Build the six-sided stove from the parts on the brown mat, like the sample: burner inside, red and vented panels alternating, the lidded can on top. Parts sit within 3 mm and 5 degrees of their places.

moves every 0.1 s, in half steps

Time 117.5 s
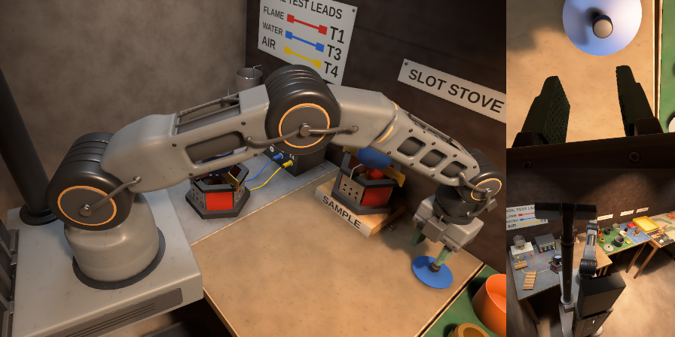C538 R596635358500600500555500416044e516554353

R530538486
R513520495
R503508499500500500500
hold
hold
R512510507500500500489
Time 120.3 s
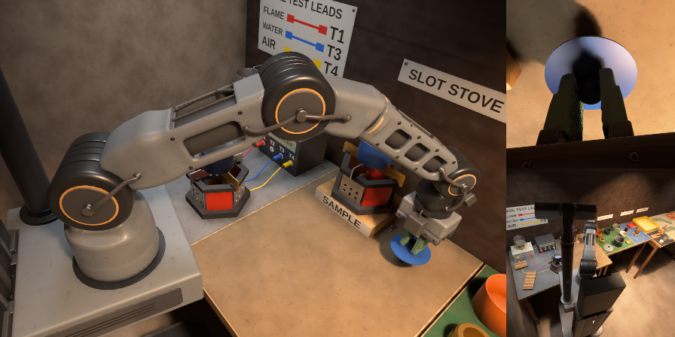C538 R587636367501600500555500416018e512547357

R398446546
R396448547
R396448547
R396450547
R395454549
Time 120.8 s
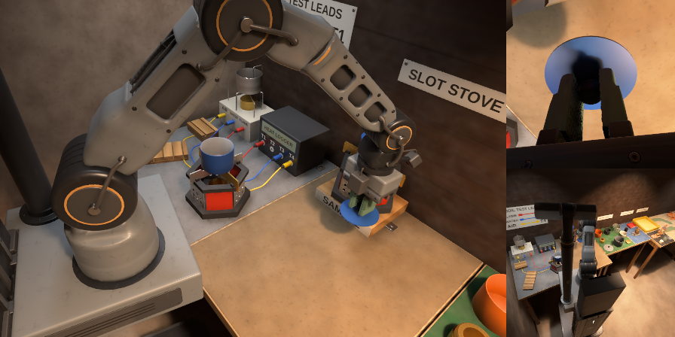C538 R559622380501600500555500416018e492524361

R392456550
R393456549
R396458547499502502500
R395460549
R392460552
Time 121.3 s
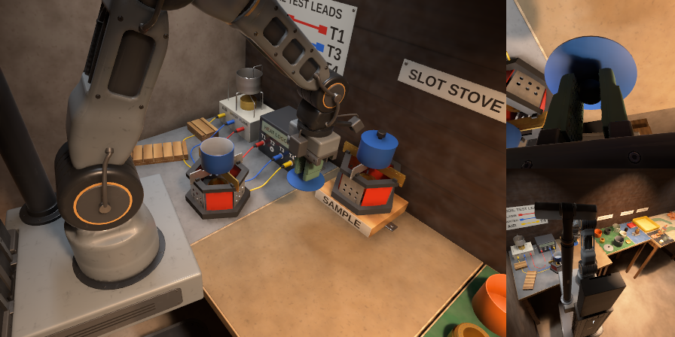C538 R530611393501600500554500416018e469511361

R392462550
R392464550
R392470550
R392474552
R392482550
